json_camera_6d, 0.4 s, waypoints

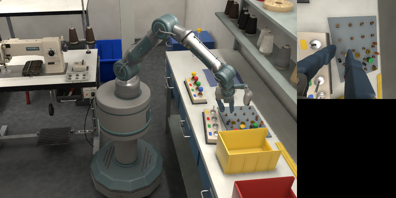R 428 55 1604, 28 67 68, 91 3 -41, 30. Camera 1025, 0 -83 -56
{"arm": {"position": [0.428, 0.055, 1.604], "rotation": [0.295, -0.739, 0.606, 0.913, 0.031, -0.407], "gripper": 0.030}}

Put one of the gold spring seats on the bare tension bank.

{"arm": {"position": [0.444, 0.070, 1.596], "rotation": [0.711, -0.551, 0.437, 0.636, 0.239, -0.734], "gripper": 0.026}}
